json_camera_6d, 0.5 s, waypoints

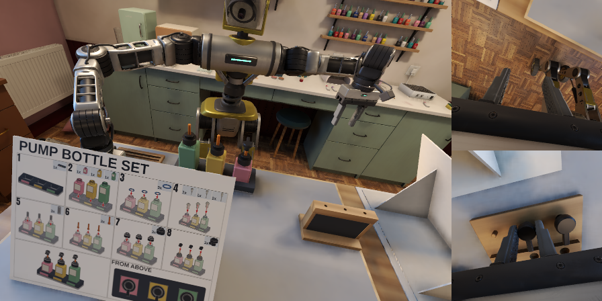R -341 98 603, -11 78 61, -98 -18 5, 27. L 406 -99 700, -11 78 62, -99 -6 -10, 52. Base. Camera 533, 11 -78 -62
{"right": {"position": [-0.341, 0.098, 0.603], "rotation": [-0.145, 0.598, -0.788, -0.983, -0.177, 0.047], "gripper": 0.027}, "left": {"position": [0.406, -0.099, 0.700], "rotation": [0.040, 0.622, -0.782, -0.993, -0.063, -0.101], "gripper": 0.052}, "base": [0.000, 0.000, 0.000]}

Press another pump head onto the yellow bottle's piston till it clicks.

{"right": {"position": [-0.336, 0.084, 0.592], "rotation": [-0.145, 0.598, -0.788, -0.983, -0.176, 0.047], "gripper": 0.017}, "left": {"position": [0.406, -0.099, 0.700], "rotation": [0.040, 0.622, -0.782, -0.993, -0.063, -0.101], "gripper": 0.052}, "base": [0.000, 0.000, 0.000]}
